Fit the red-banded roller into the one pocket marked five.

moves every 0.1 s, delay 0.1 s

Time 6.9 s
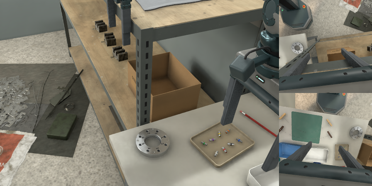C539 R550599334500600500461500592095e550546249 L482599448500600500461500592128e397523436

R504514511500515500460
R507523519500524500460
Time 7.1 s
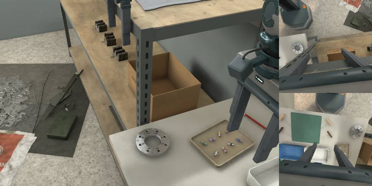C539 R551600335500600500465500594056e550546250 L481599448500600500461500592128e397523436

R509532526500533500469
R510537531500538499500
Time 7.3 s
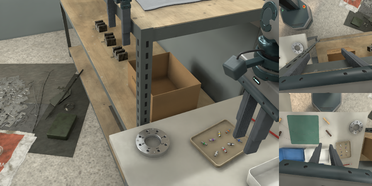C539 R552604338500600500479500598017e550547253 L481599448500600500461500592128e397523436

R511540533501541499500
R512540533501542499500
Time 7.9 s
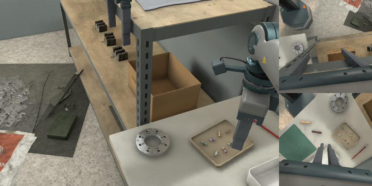C539 R559625356500600499552501586017e547558271 L482599448500600500461500592128e397523436

R512541534501543499500
R512541534501543499500
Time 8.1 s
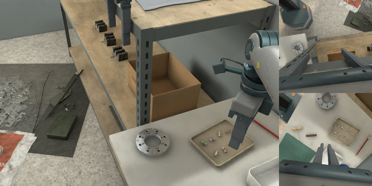C539 R561632362499600499571501571017e545563278 L481599448500600500461500592128e397523436

R511541532501540499500
R511542531501536499500
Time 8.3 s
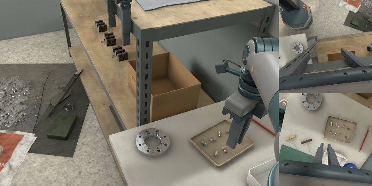C539 R562637366499600499582501557017e544565281 L481599448500600500461500592128e397523436

R510542527501528499500
R508543522501519499500
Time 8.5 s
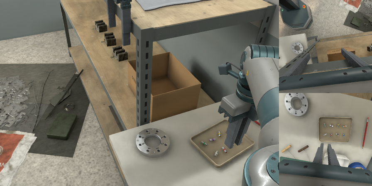C539 R564646372499600499593501536017e539572291 L481599448500600500461500592128e397523436

R505538516501511499500
R503529510
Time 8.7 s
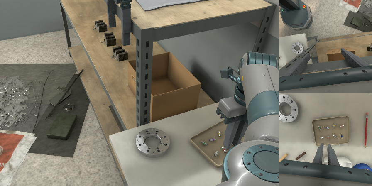C539 R565652375499600500596501530017e537574294 L481599448500600500461500592128e397523436

R502518505
hold
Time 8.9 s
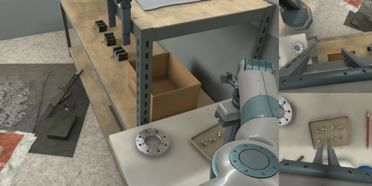C539 R566657377499600500596501527017e534579298 L482599448500600500461500592128e397523436

hold
hold
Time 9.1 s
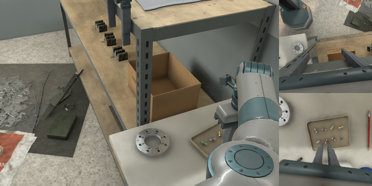C539 R566658377500600500596500527017e534580298 L481599448500600500461500592128e397523436

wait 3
R499498497
hold
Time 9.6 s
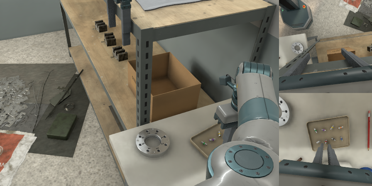C539 R566658377500600500596500527017e534580298 L481599448500600500461500592128e397523436

R498498497
hold
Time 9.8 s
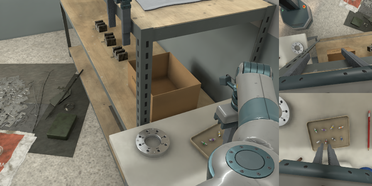C539 R566658377500600500596500527017e534580298 L481599448500600500461500592128e397523436

hold
R499498498
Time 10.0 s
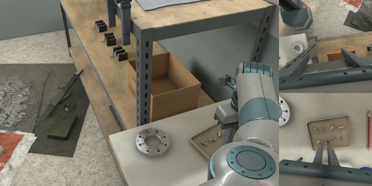C539 R566658377500600500596500527017e534580298 L481599448500600500461500592128e397523436

hold
R499499498
R499502499500499500500
R500506499500498500500
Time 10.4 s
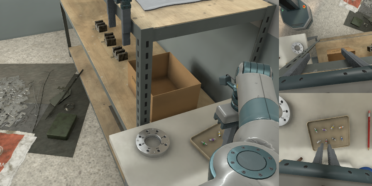C539 R566658377500600500596500527017e534580298 L481599448500600500461500592128e397523436

R500511499500497500500
R500514499500497500500
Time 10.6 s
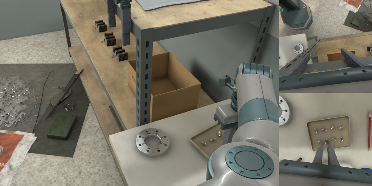C539 R566659377500600500596500528017e534580298 L481599448500600500461500592128e397523436

R499513499
R499509499
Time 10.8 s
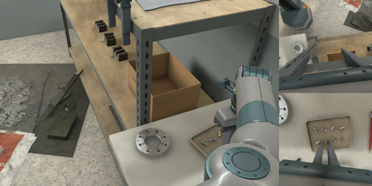C539 R566662377500600500595500530017e533583299 L482599448500600500461500592128e397523436

R499504499
hold
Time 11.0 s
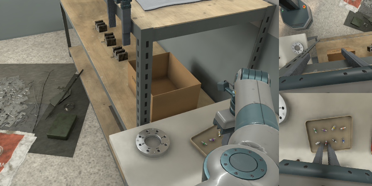C539 R566663377500600500595500530017e533583299 L482599448500600500461500592128e397523436

hold
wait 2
R499498498500500500483
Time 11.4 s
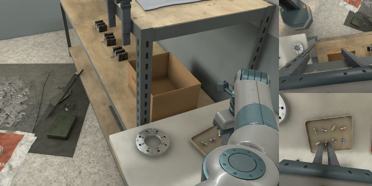C539 R566663377500600500595500530017e533584299 L481599448500600500461500592128e397523436

hold
hold
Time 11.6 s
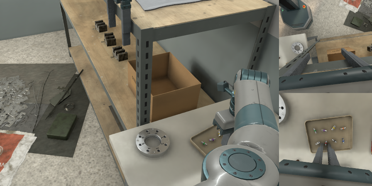C539 R566663377500600500595500530007e532584299 L481599448500600500461500592128e397523436

hold
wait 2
R499496498 L499500492500500499460
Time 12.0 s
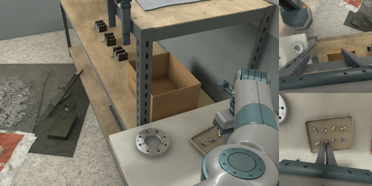C539 R566663377500600500595500530007e532583300 L481599448500600500461500592128e397523436

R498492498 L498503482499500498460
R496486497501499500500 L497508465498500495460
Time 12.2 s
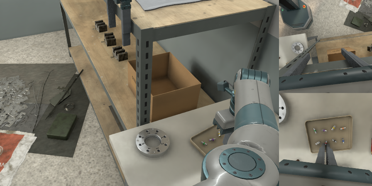C539 R566663377500600500595500530007e532583300 L481599447500600500461500592128e397523436

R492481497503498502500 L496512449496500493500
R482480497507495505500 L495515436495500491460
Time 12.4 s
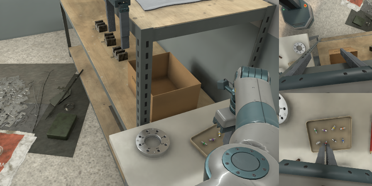C539 R566660377500600501595500531007e534581298 L481602440504600498461503592089e393524436

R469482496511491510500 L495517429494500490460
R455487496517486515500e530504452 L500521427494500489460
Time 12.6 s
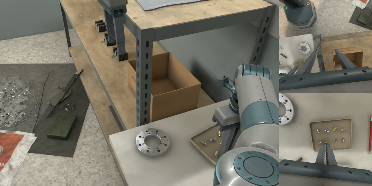C539 R562657377496600506594502535008e538580292 L480605429510599496461508592050e389526437

R445490495521482519500e530514447 L506525429493500489472
R438492494524480521500 L515530432493500488500
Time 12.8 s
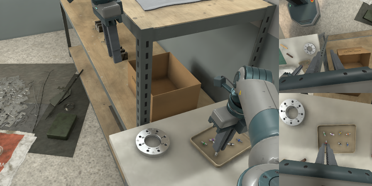C539 R554656377486598515590506544007e543581283 L481609418516598493462513592022e387528437

R435492493525480522500 L522534435492500488500
R434492493525479522500 L528537437492500487500
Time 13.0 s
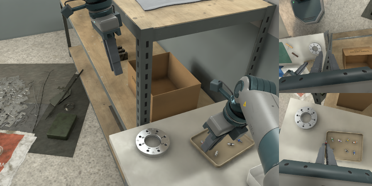C539 R546655376476594524585508552007e545582279 L483612410520597490463517591022e388529438

R434491492526479523500 L530539439492501486500
R433490492526479523500 L531539440492501486500
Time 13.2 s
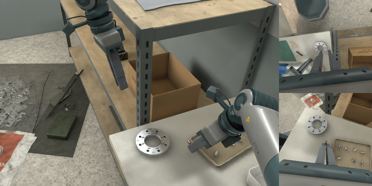C539 R533654375459585534575510566007e549592267 L489620398529595486464524590022e395528438

R434490491525479522500 L531539440492501486500e555503504
R438490491524480521500 L529538445492501488500e558509505
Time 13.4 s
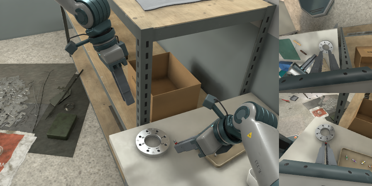C539 R525653374449576539568509573007e549597264 L492625391534593483466529590022e399528438

R444491491522482519500 L527538451493501490500e558520507
R456493493518486515500 L522536463494501493500e550526507
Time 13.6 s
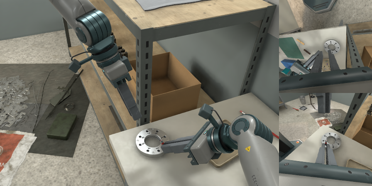C539 R515651373436565542559506581007e548605261 L497631383539590480468534589022e408528439

R469494494513490511500 L518532475e542529506
R482495496 L514526484e532524505
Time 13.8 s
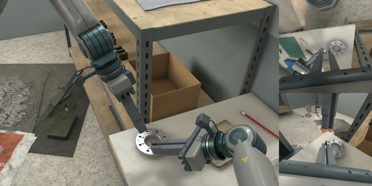C539 R507650372427553543551501586007e545615259 L502639376543587476470538587022e420534440

L511521490
L508514493
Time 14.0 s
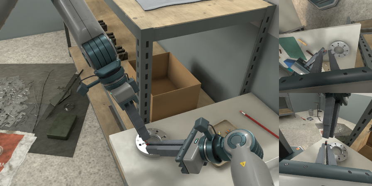C539 R505650372425551542549500587007e545617259 L503642375543587476471539587022e422536440

L505509496
hold
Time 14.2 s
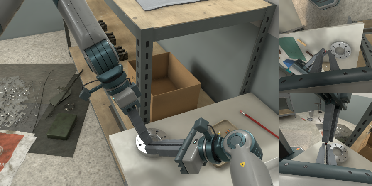C539 R505649372425550542549500587007e545617259 L505645374543587475471539587022e426539441

hold
hold
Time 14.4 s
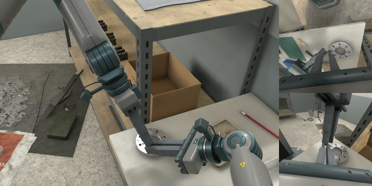C539 R505649372425550542549500587007e545617259 L505645374543587475471539587022e426540441

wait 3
L499499497
hold
hold
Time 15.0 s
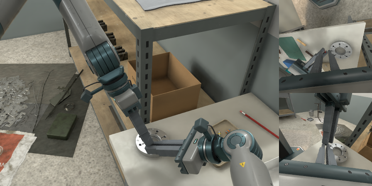C539 R505649372425550542549500587007e545617259 L505645373544587475471540587022e427540441

hold
hold
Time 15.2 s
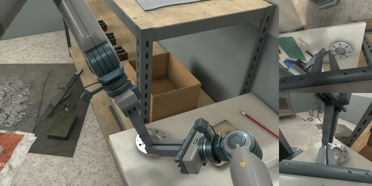C539 R505649372425550542549500587007e545617259 L505645373544587475471540587022e427540441

L498499499
L497499500
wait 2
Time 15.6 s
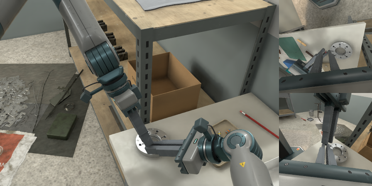C539 R505649372425550542549500587007e545617259 L505645373543587475471539587022e426540441

hold
L499499499500499500478
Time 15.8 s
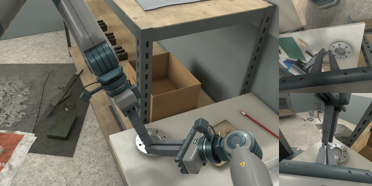C539 R505649372425550542549500587007e545617259 L504645374544587475471540587022e426540441

hold
hold
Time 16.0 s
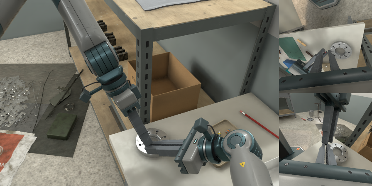C539 R505649372425550542549500587007e545617259 L504645374544587475471540587010e426540441

hold
R500499498500500500523
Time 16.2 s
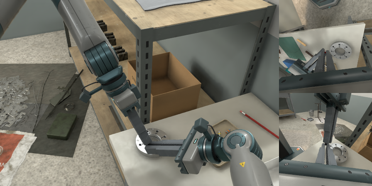C539 R505649372424550542549500587007e545617259 L504645374544587475470540587007e426540441

hold
hold
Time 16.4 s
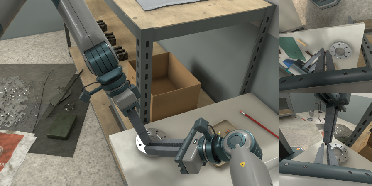C539 R505649372424550542549500587027e545617259 L504645374544587475470540587007e426540441

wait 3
R503496497 L498497499501500500500
R509492494 L496495501502501502500
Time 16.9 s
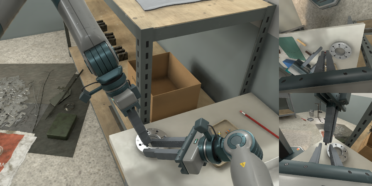C539 R505649372424550542549500587030e545617259 L504645374544587476470540587007e426540441

R520484488 L494496507505501508500
R529476482 L493499513509500515500e531458472
